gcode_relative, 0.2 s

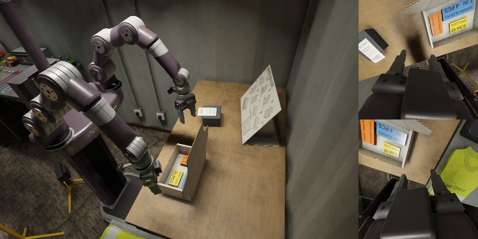R 490 -197 231, 7 7 -100, 51 -86 -3, 62. L 493 180 234, 5 -6 -100, -51 -86 3, 62. Base. Camera 802 -521 928, -34 66 -67, 93 35 -13

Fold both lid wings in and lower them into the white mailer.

T1 G91 G1 X22.6 Y-6.2 Z7.7 A1.3 B-1.8 C7.7 S62.4
T2 G91 G1 X24.9 Y-2.4 Z9.1 A-1.7 B-2.0 C-7.7 S62.0
